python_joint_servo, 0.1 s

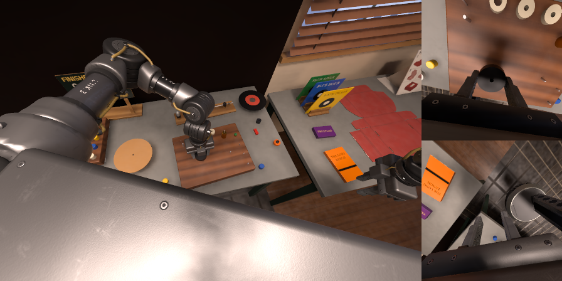R joints 108 72 -118 133 -78 -3 68, 348 -429 252, 0 0 -100, -99 17 0, 39. L joints 81 17 -114 116 -70 -19 37, 379 131 119, -1 0 -100, 48 -88 -1, 53. Torso joints 873. Base. Camera 114 16 751, 47 12 -87, 25 -97 0
right.servo_j([1.877, 1.261, -2.058, 2.313, -1.362, -0.061, 1.192])
right.gripper.move(0.039)
left.servo_j([1.409, 0.295, -1.985, 2.032, -1.221, -0.333, 0.640])
left.gripper.move(0.053)
torso.move(0.873)
base.move(0.000, 0.000, 0.000)

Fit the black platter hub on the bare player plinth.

right.servo_j([1.877, 1.260, -2.058, 2.313, -1.362, -0.061, 1.194])
left.servo_j([1.396, 0.295, -1.990, 2.019, -1.213, -0.345, 0.625])
left.gripper.move(0.043)
